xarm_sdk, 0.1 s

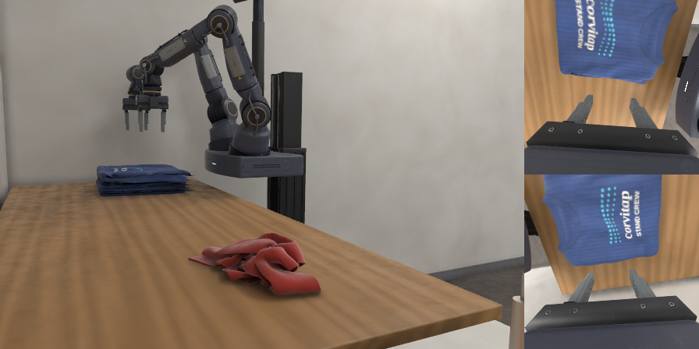R 440 -203 1050, 1 2 -100, 100 -1 1, 64. L 420 77 1051, 1 -3 -100, -100 -2 -1, 67. Base. Camera 680 1776 1086, -38 -92 -12, -93 38 1
right.set_servo_cartesian([440.0, -203.0, 1049.8, 179.6, -1.3, 89.2])
right.set_gripper_position(496)
left.set_servo_cartesian([419.6, 77.2, 1050.8, -179.5, -1.6, -88.9])
left.set_gripper_position(520)
base.move(0.0, 0.0, 0.0)

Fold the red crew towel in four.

right.set_servo_cartesian([447.1, -180.6, 1077.1, 179.7, -1.3, 89.3])
left.set_servo_cartesian([429.8, 70.3, 1078.2, -179.5, -1.6, -88.8])
base.move(0.0, -0.1, 0.0)
